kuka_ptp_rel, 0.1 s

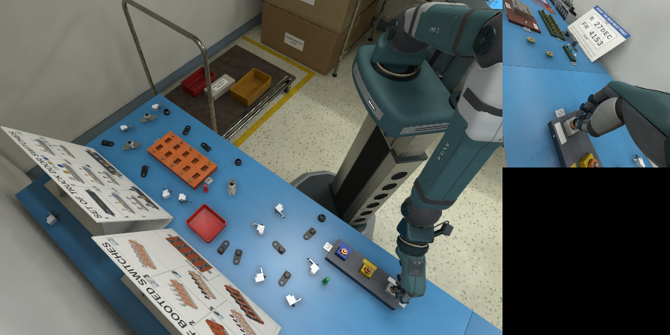R joints -77 54 112 -26 4, 161 538 75, -3 7 -100, 28 96 6, 4, tips 16 36 124, 24 53 125, 7 56 125. Torso joints 857. Base. Camera 579 613 870, -10 -52 -85, -99 15 2

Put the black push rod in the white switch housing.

GRIP(0.0)
SET_thumb({thumb_x 0.6, thumb_y -1.1, thumb_z 0.1})
